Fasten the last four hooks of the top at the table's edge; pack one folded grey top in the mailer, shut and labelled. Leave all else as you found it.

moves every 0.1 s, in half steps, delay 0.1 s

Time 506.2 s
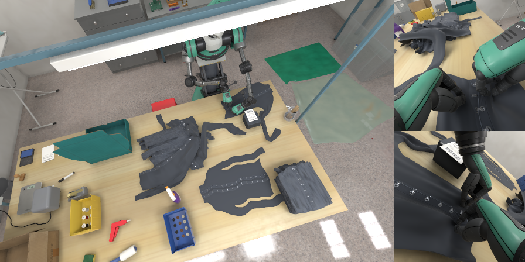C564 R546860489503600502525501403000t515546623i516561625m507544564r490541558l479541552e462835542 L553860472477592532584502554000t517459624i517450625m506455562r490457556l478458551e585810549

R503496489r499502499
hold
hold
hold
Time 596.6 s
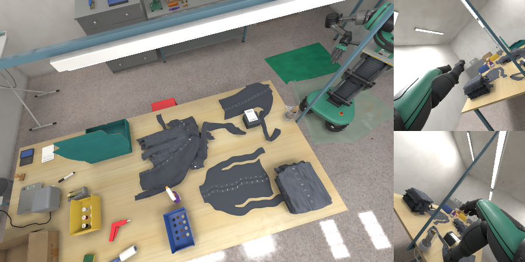C564 R738772512456570445456429445096t515488623i521606624m504606625r488606622l472603603e777776635 L812773430440571463561571536000t564405579i523419605m505416611r487421606l468431591e921809473

B525571478
B526573477
B526574476
B527575476
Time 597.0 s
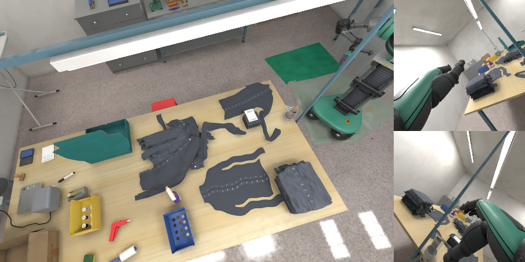C564 R746772493452570447453429448096t515488623i521606624m504606625r488606622l472603603e792776613 L816773407437571467563571533000t564405579i523419605m505416611r487421606l468431591e926809443

B527576476
B527576476
B527577476
B527576476
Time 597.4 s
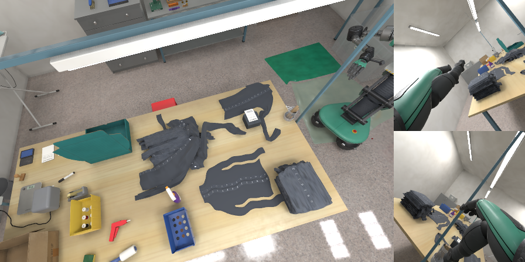C564 R753772471449570451449429451096t515488623i521606624m504606625r488606622l472603603e807776588 L817773381435571471565571528000t564405579i523419605m505416611r487421606l468431591e930809409

B527575476
B526573476
B525572477
B524570478
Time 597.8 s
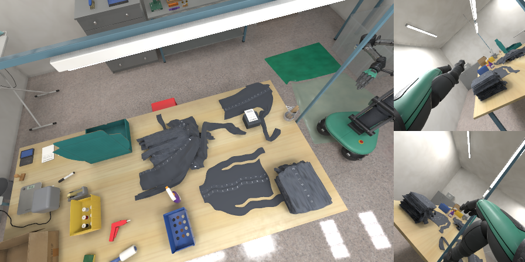C564 R759772452446570454447429454096t515488623i521606624m504606625r488606622l472603603e821776563 L817773358434571475566571524000t564405579i523419605m505416611r487421606l468431591e931809376

B524567479
B523564480
B522561481
B520558482
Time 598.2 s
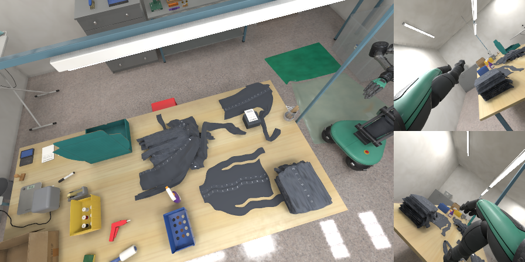C564 R763772430443570458444429458096t515488623i521606624m504606625r488606622l472603603e831776539 L815773332432571480568571520000t564405579i523419605m505416611r487421606l468431591e930809346

B519554483
B517549484
B515544486
B513540488
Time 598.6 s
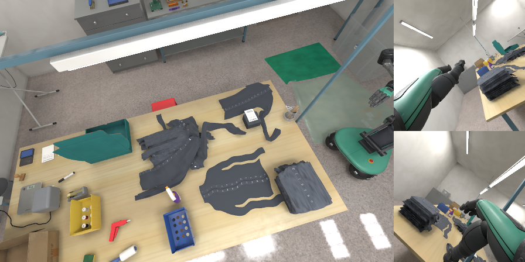C564 R766772413441570460442429460096t515488623i521606624m504606625r488606622l472603603e839776520 L812773313431571483569571517000t564405579i523419605m505416611r487421606l468431591e928809322

B512535489
B511530490
B509525492
B506520494
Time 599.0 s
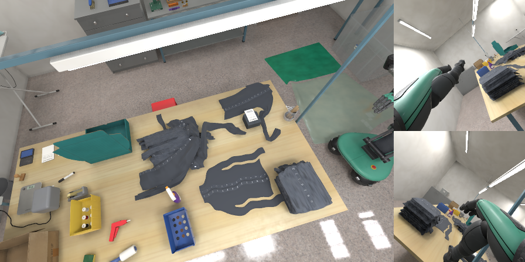C564 R767772403440570462440429462096t515488623i521606624m504606625r488606622l472603603e843776507 L810773301431571485569571514000t564405579i523419605m505416611r487421606l468431591e926809306

B504514496
B502508497
hold
hold
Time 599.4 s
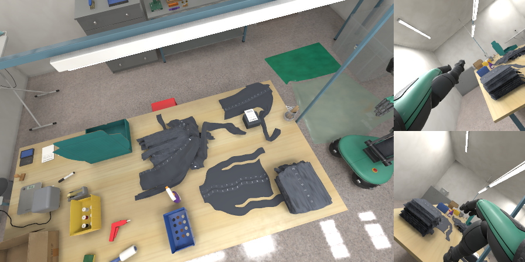C564 R767772398439571463440429463096t515488623i521606624m504606625r488606622l472603603e845776501 L809773296431571486569571514000t564405579i523419605m505416611r487421606l468431591e925809300

hold
hold
hold
hold
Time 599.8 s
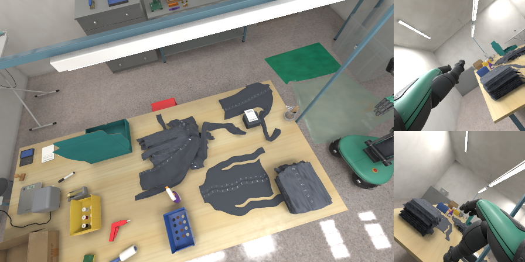C564 R767772399439570463440429463096t515488623i521606624m504606625r488606622l472603603e845776501 L809773297431571486569571513000t564405579i523419605m505416611r487421606l468431591e925809300

hold
hold
hold
B501500500
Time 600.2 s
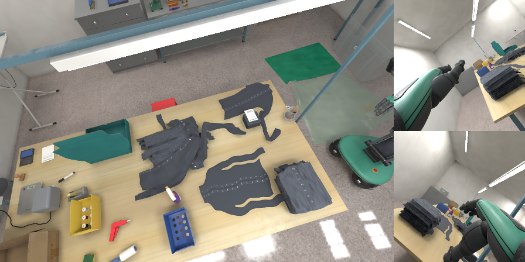C564 R767772399439570463440429463096t515488623i521606624m504606625r488606622l472603603e845776501 L809773297431571486569571513000t564405579i523419605m505416611r487421606l468431591e925809300

B503501499
B507503498
B512505497
B516507496
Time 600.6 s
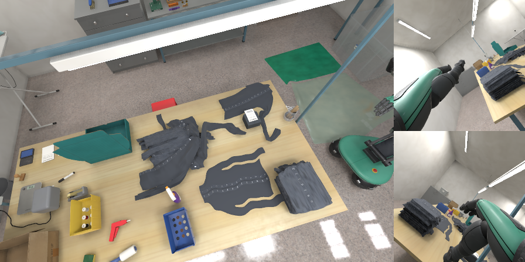C564 R767772399439570463440429463096t515488623i521606624m504606625r488606622l472603603e845776500 L809773296431571486569571513000t564405579i523419605m505416611r487421606l468431591e924809299

B519508496
B522509495
B526510494
B530512492
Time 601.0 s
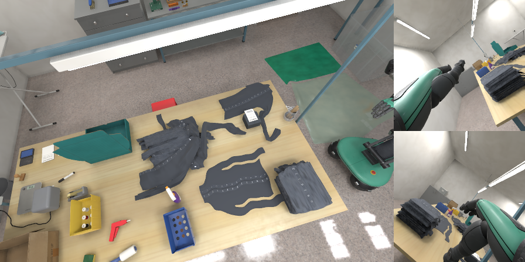C564 R761772394439570464439429464096t515488623i521606624m504606625r488606622l472603603e840776496 L801773292431571487570571512000t564405579i523419605m505416611r487421606l468431591e918809293

B533514492
B536515491
B538516491
B541516490
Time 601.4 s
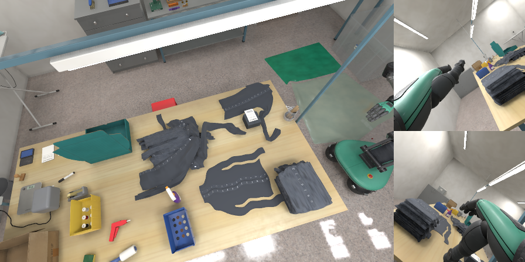C564 R750772388438570465439429465096t515488623i521606624m504606625r488606622l472603603e832776488 L789773285430571489570571511000t564405579i523419605m505416611r487421606l468431591e905809284

B543517490
B545518489
B547519489
B549520488
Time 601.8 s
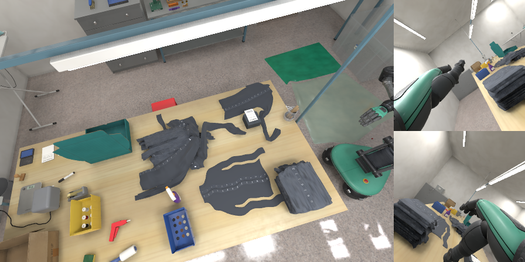C564 R737772381437570467438429467096t515488623i521606624m504606625r488606622l472603603e822776478 L772773276430571491570571509000t564405579i523419605m505416611r487421606l468431591e889809272

B550520488
B550520488
B550520488
B551521488
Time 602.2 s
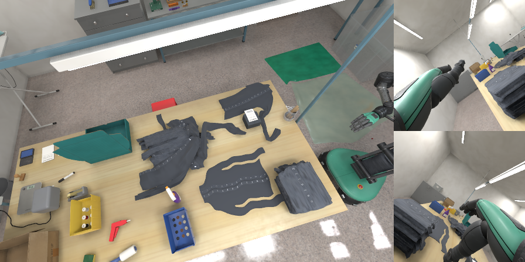C564 R721772372436571469437429469096t515488623i521606624m504606625r488606622l472603603e809776466 L753773266430571493570571507000t564405579i523419605m505416611r487421606l468431591e869809258

B551521488
B551520488
B550520488
B549520488
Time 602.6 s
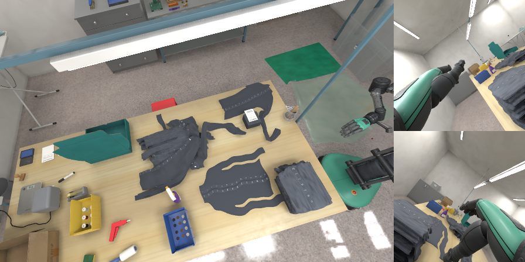C564 R704772363435570471436429471096t515488623i521606624m504606625r488606622l472603603e795776455 L732773257429571495571571504000t564405579i523419605m505416611r487421606l468431591e848809245

B547519488
B545518489
B544518489
B542517490
